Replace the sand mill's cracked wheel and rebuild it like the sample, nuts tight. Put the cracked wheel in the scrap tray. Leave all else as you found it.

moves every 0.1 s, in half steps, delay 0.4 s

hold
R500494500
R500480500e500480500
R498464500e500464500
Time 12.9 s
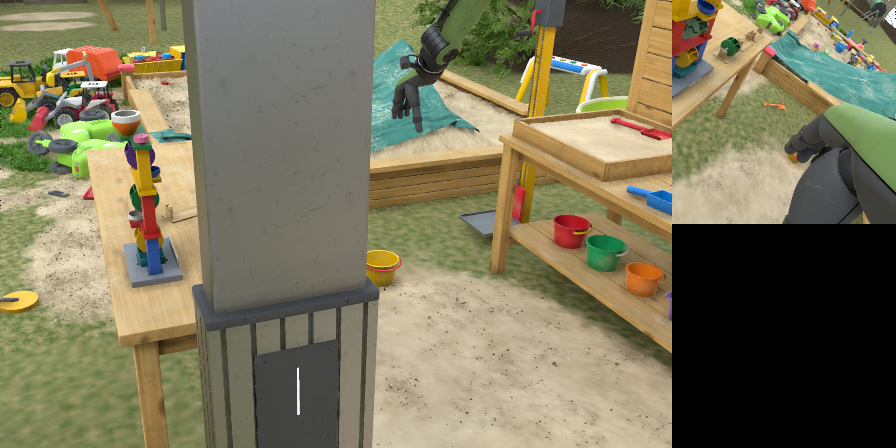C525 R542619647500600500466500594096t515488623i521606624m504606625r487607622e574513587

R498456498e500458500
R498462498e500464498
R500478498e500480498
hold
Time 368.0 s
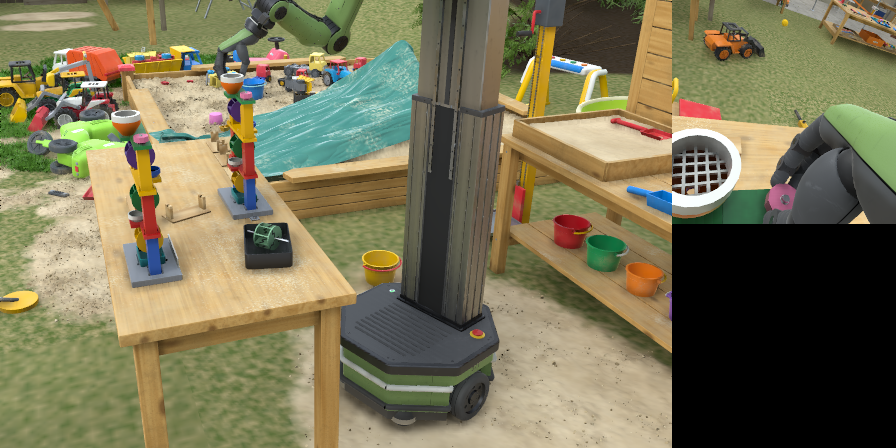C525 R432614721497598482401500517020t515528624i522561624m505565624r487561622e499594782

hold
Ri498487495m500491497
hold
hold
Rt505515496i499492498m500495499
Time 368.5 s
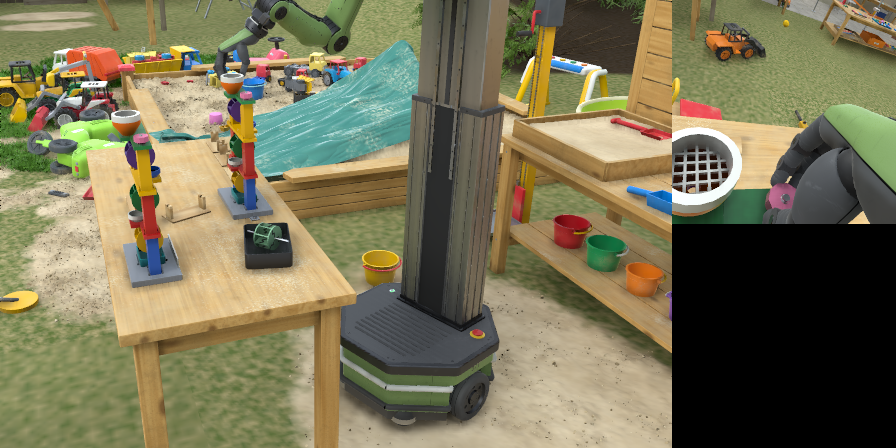C525 R432614721497598482401500516019t516529624i522562624m505566624r487561622e499594782

Rt500501500i500499500m500499500
Rt500499500i500501500m500501500r500502500
Rt500498500i500503500m500503500r500503500
Rt501497500i500504500m500504500r500505500
Rt501494500i500507500m500506500r500509500
Rt500494500i500506500m500504501r500509500
Ri500505500
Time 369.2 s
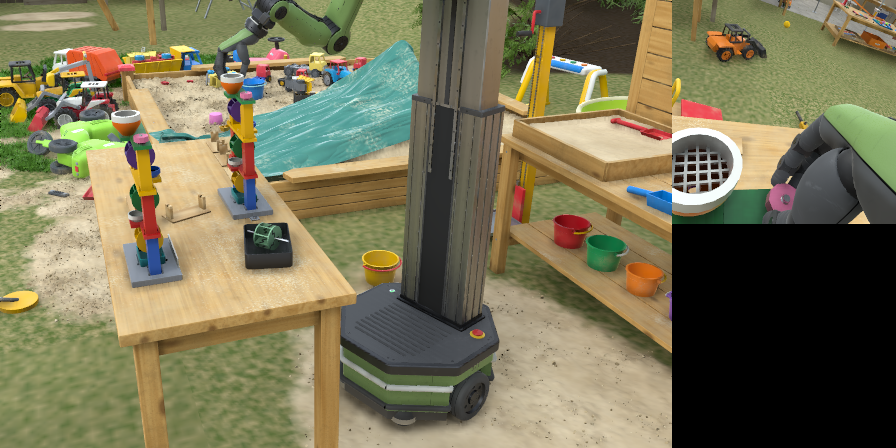C525 R432614721497598482401500516023t515527624i522564625m504567624r487562622e499594782

hold
hold
Rt500500501i499501500
hold
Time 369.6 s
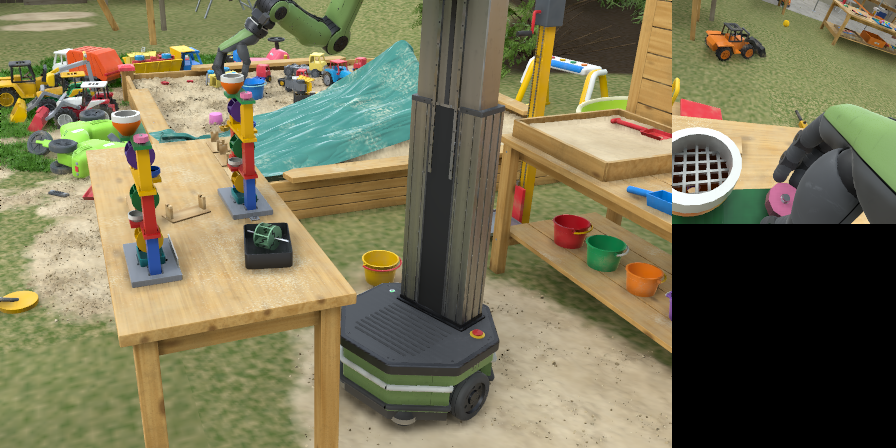C525 R432614721497598482401500516035t515521624i522571625m504573625r487572622e499594782

Rt500501500
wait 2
R500496500
R500484500e500484500
R500466500e500466500
R500454498e500454500
R500456500e500454500
R500466500e502464500
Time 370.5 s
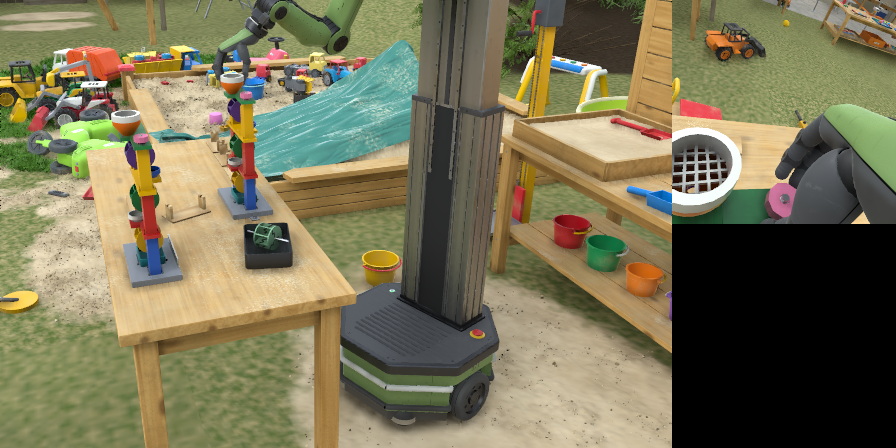C525 R432613721497598482401500516037t515521624i521573625m504573625r487573622e499593782

R500484500e502480500
hold
hold
hold
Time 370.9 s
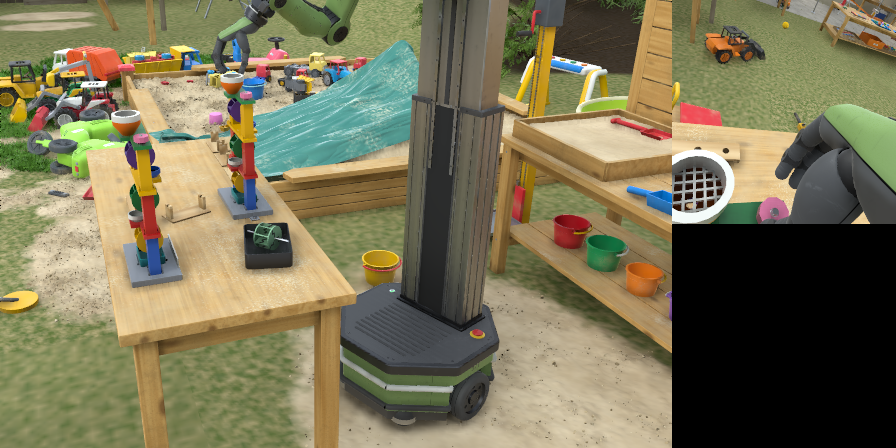C525 R432604721497598482401500516037t515521624i521573625m504573625r487573622e499584782

hold
R500484500502500500500t500492500i500508500m500508500r500508500
R500470500504500501500t500483500i500516500m500517500r500517500
R500468498508492500500t500476500i500523500m500523500r500521500
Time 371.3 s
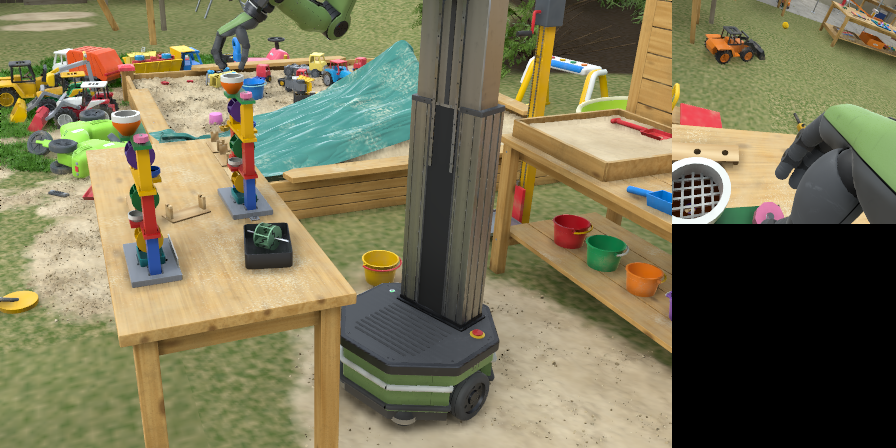C525 R432603721498598482401501516037t515521624i521573625m504573625r487573622e499584782

R503478496514484501500t500474499i500522500m500525500r500523499
R505482497518476502500m500517500
R505482497518472502500i500508499r500510499
R507484497520470502500
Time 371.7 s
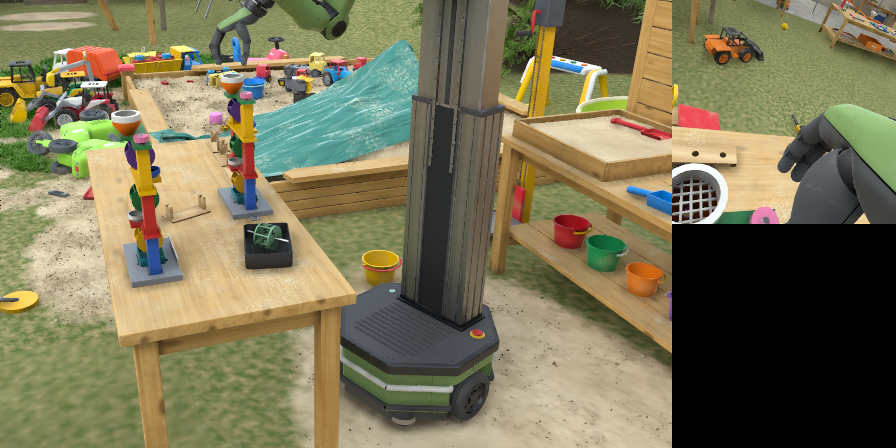C525 R432599721497599485401500515069t515505625i521589625m504589625r487589622e497583780

R509484496520470502500
R509484496520470502500
R509484496520470502500
R511484498522468502500
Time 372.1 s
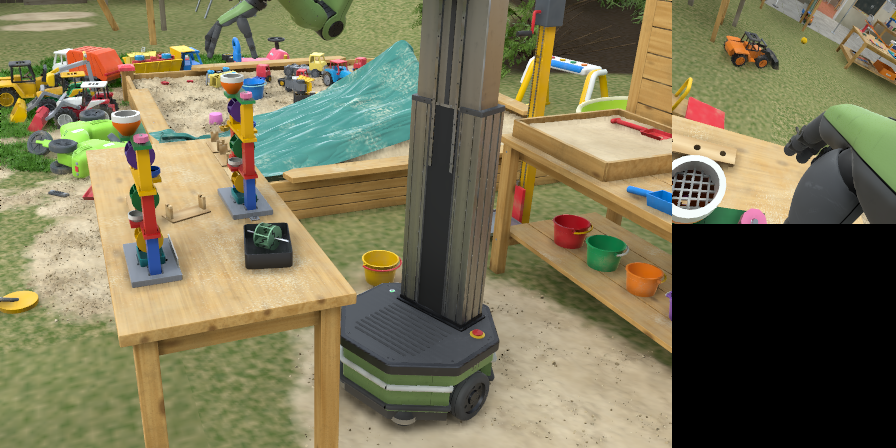C525 R433595721498600498400498496096t515488623i521605624m504606625r487606621e495583778

R511484498520468504500
R511484498520468504500
R511484498520470504500
R511484498520470504500
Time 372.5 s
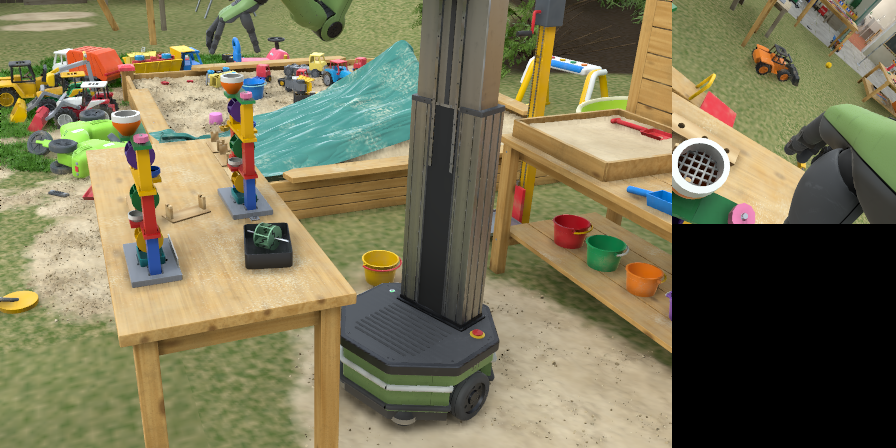C525 R435592721495599512404498473096t515488623i521605624m504606625r487606621e495583775

R511484498520470504500
R511484498520468504500
R511482496519468506500
R511482496519468506500
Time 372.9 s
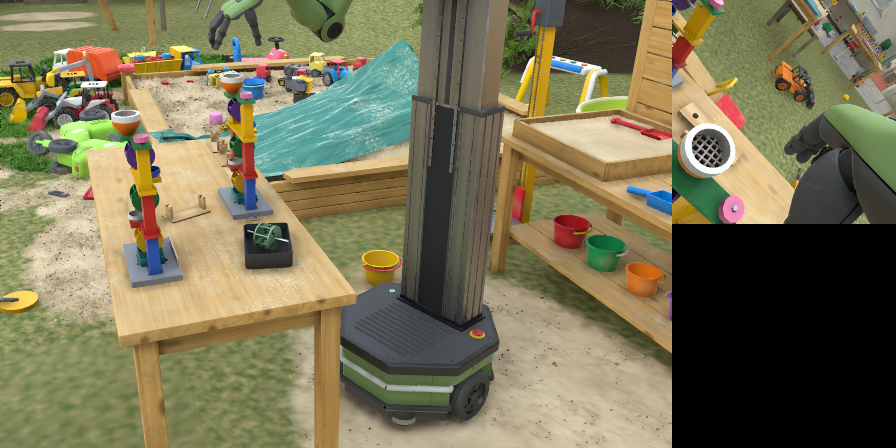C525 R437589721488596524412501452096t515488623i521605624m504606625r487606621e495584773

R511482498519468506500
R511482498517470508500
R511482498517470508500
R511484498515474507500
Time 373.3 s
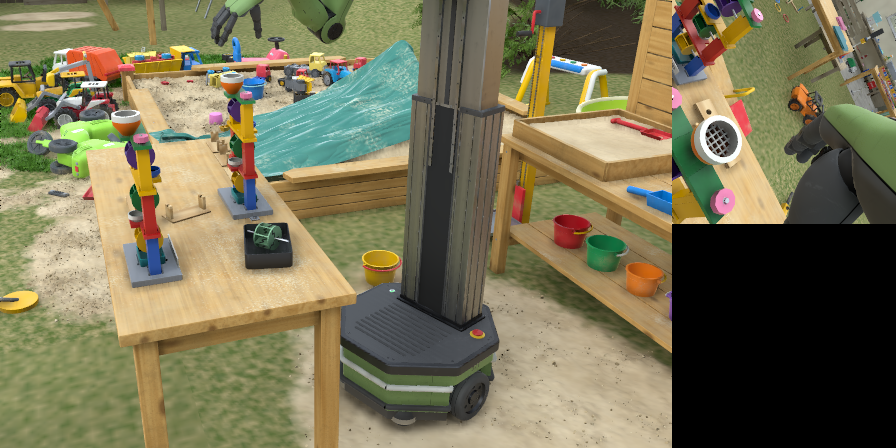C525 R438585721477592533425505434096t515488623i521605624m504606625r487606621e495584770

R509486498513476505500
R506490499511480504500
R504492499509484504500
hold
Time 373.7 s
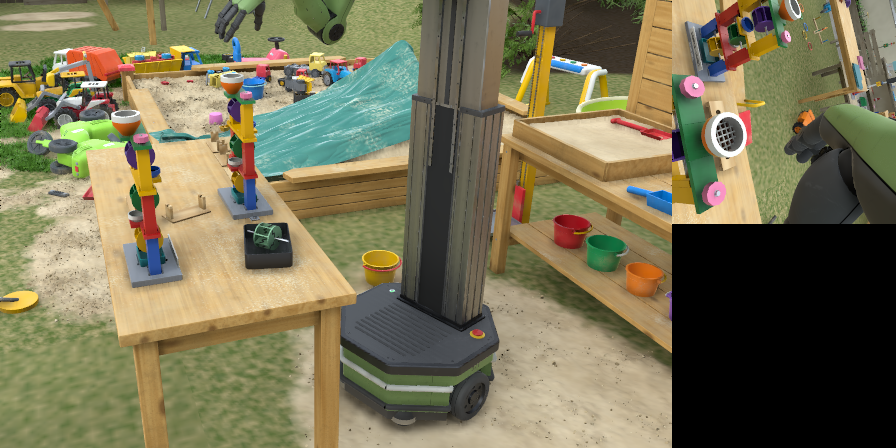C525 R440581721465586538440511421096t515488623i521605625m504606625r487606621e496585769

R502498500502498500500
hold
hold
hold
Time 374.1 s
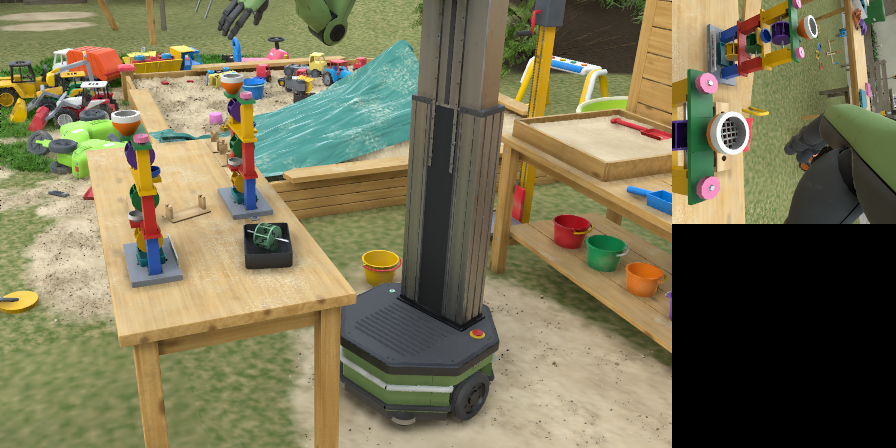C525 R441579721458582539449515415096t515488623i521605625m504606625r487606621e496585768

hold
hold
hold
hold
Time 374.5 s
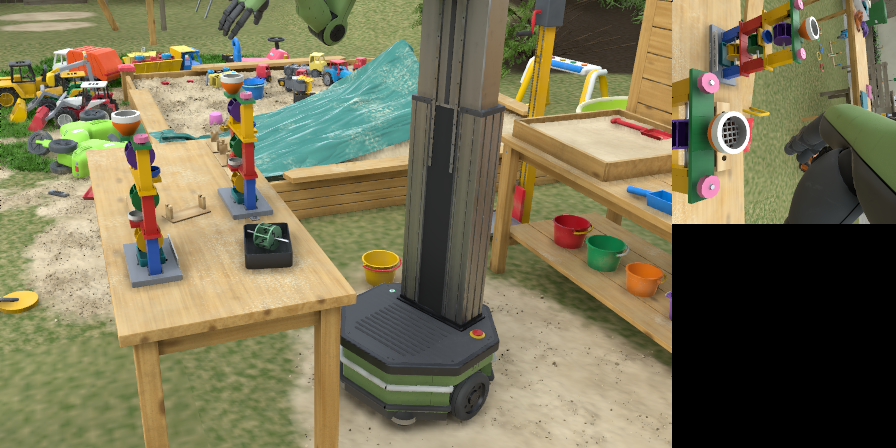C525 R441579721458582540449515415096t515488623i521605624m504606625r487606621e496585768

hold
hold
hold
hold
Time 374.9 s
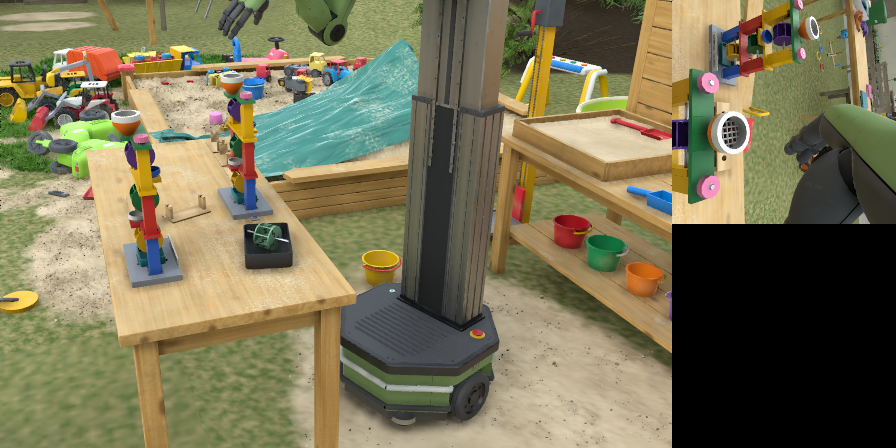C525 R441579721458582540449515415096t515488623i521605624m504606625r487606621e496585768

done
